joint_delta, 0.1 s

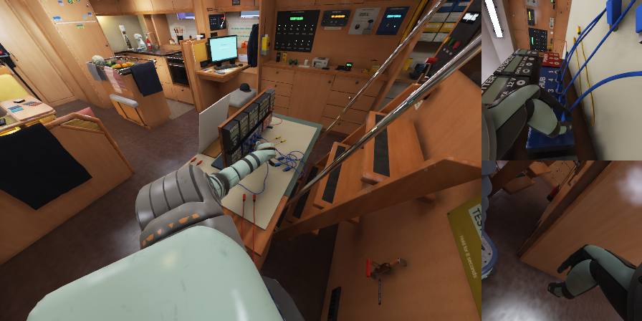R joints -27 31 -25 74 12 1 12, 132 -339 610, 0 0 -100, 99 17 0, 13, tips 13 22 105, 13 57 105, 6 37 62. L joints 16 38 8 68 -2 -80 57, 416 674 907, -31 56 -77, -68 -69 -23, 5, tips 8 -26 104, 14 -49 106, 5 -38 53. Torso joints 352. Base. Head 62 42. Camera 47 75 1489, 33 66 -68, 88 -47 -3

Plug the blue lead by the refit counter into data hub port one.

Rt500499500i500500500m500500500 L495506503500507507492495t503491498i501509497m500500500 B500500500
